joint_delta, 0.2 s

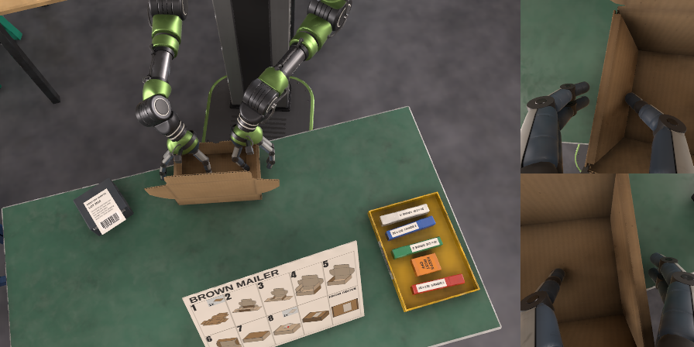R joints -1 -12 103 40 -74 69, 483 -150 822, 47 -2 -88, 10 -99 7, 121, tips 0 -71 145, 12 67 147, -12 67 147. L joints -30 -13 109 8 -59 119, 449 63 844, 41 26 -87, 23 -96 -18, 50, tips 0 34 146, 12 -33 147, -12 -33 147. Torso joints 684. Base. Camera 1007 178 2210, -36 -7 -93, -9 100 -4

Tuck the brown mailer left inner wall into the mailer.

R491500496483507506498t500503501i500500500m500500500 L498503494493499502495t500500499i500505500m500505500 B500500500
